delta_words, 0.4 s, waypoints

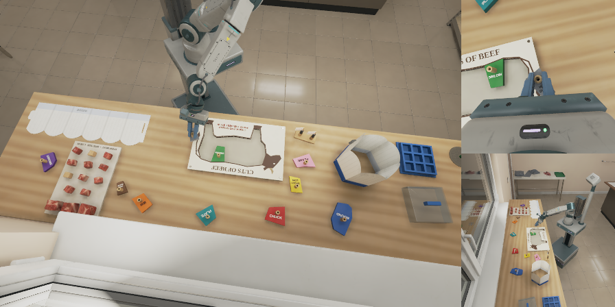R -168 877 407, -17 82 -54, -96 -1 30, 15. Base. Camera 1827, 0 94 34, 100 0 0

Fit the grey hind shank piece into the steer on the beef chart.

R right 54 down 3 away 44 cw 14 close 15
